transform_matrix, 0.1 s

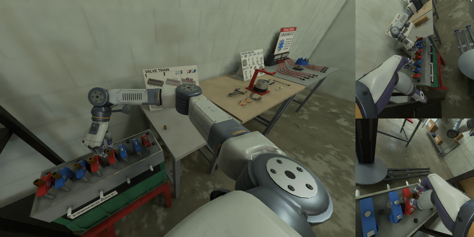R 522 -16 123, 0 -1 -100, -59 80 -1, 4, tips 14 33 124, 16 59 125, 7 44 67, -9 41 58, -21 40 53. L 409 285 320, 1 0 -100, -34 94 -1, 96, tips 15 12 123, 21 -106 124, 4 -106 125, -13 -107 122, -28 -104 102. Base. Head -40 40. Camera 115 -55 547, 59 -49 -65, -64 -77 0
right matrix: -0.804 -0.594 0.001 0.522 -0.594 0.804 -0.008 -0.016 0.003 -0.007 -1.000 0.123; gripper: 0.004; thumb: 0.014 0.033 0.124; index: 0.016 0.059 0.125; middle: 0.007 0.044 0.067; ring: -0.009 0.041 0.058; little: -0.021 0.040 0.053
left matrix: -0.939 -0.344 0.007 0.409 -0.344 0.939 -0.003 0.285 -0.006 -0.005 -1.000 0.320; gripper: 0.096; thumb: 0.015 0.012 0.123; index: 0.021 -0.106 0.124; middle: 0.004 -0.106 0.125; ring: -0.013 -0.107 0.122; little: -0.028 -0.104 0.102
base: 0.000 0.000 0.000
head: -0.695 0.701

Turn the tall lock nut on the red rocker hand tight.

right matrix: -0.983 -0.184 0.001 0.522 -0.184 0.983 -0.006 -0.016 0.000 -0.006 -1.000 0.123; gripper: 0.000; thumb: 0.017 0.050 0.119; index: 0.019 0.041 0.119; middle: 0.007 0.044 0.064; ring: -0.010 0.042 0.057; little: -0.020 0.040 0.052
left matrix: -0.939 -0.344 0.006 0.409 -0.344 0.939 -0.003 0.285 -0.005 -0.005 -1.000 0.320
